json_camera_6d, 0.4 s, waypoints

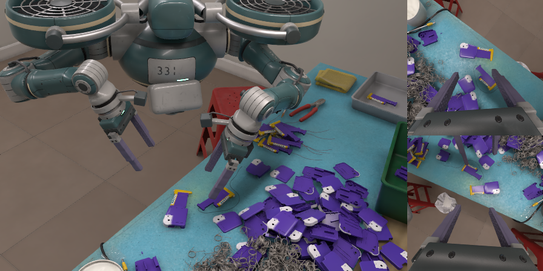R -142 43 998, 40 71 58, -29 69 -66, 68. L 19 105 990, -40 74 54, -9 -62 78, 80. Camera 779, 5 -80 -59
{"right": {"position": [-0.142, 0.043, 0.998], "rotation": [0.871, -0.099, -0.481, -0.285, 0.695, -0.660], "gripper": 0.068}, "left": {"position": [0.019, 0.105, 0.990], "rotation": [-0.913, -0.261, -0.314, -0.091, -0.621, 0.779], "gripper": 0.080}}

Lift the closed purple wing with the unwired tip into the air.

{"right": {"position": [-0.113, 0.027, 1.032], "rotation": [0.817, -0.481, -0.316, 0.133, 0.692, -0.710], "gripper": 0.068}, "left": {"position": [-0.024, 0.122, 0.978], "rotation": [-0.822, -0.454, -0.343, 0.034, -0.641, 0.766], "gripper": 0.080}}
